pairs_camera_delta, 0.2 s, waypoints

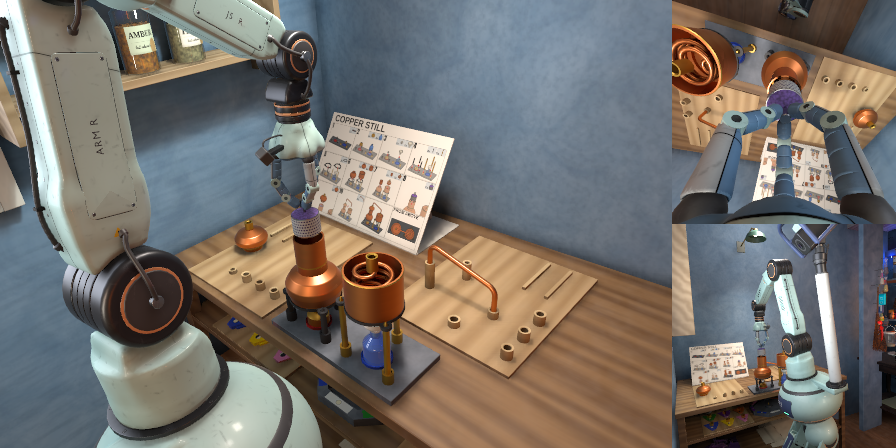R -59 -44 884, 7 88 47, -51 -37 78, 9, tips 0 -10 146, 11 7 147, -12 7 146. Base. Camera 1472, -8 -87 -49

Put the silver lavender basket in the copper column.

position x=+1 y=+4 z=+1 rotation rx=+0.4 ry=-0.3 rz=+0.5 grip=-9 thumb thumb_x=+0 thumb_y=+7 thumb_z=-4 index index_x=-12 index_y=-7 index_z=-7 middle middle_x=+9 middle_y=-4 middle_z=-5 | base forward=+0 left=+0 turn_left=+0.0
